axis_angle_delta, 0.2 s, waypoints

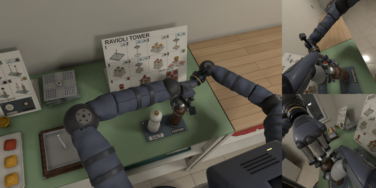R 453 -119 142, -79 41 -45, 46 89 0, 31, tips 15 15 124, 15 76 126, 6 45 62, -10 43 56, -22 42 51. L 448 -117 183, -1 0 -100, -30 95 1, 10, tips 3 -29 124, 27 -65 125, 7 -44 69, -10 -42 62, -22 -40 56. Base. Camera 98 266 1015, 46 -24 -85, -35 -93 7

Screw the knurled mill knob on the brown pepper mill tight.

right position: 0.0 0.0 0.0; rotation: 0.65 -0.76 -0.04 0.1; gripper: 1.6; thumb: 0.2 1.9 -0.3; index: 0.2 -1.8 -0.4; middle: 0.0 -0.1 0.1; ring: 0.0 0.0 0.0; little: 0.1 0.0 0.0
left position: 0.0 0.0 0.1; rotation: -0.53 -0.25 0.81 0.8; gripper: 0.3; thumb: 1.2 -0.6 -0.2; index: -1.1 0.7 -0.2; middle: 0.0 0.0 -0.1; ring: 0.0 0.0 0.0; little: 0.1 0.0 -0.1
base: -0.1 0.0 0.0
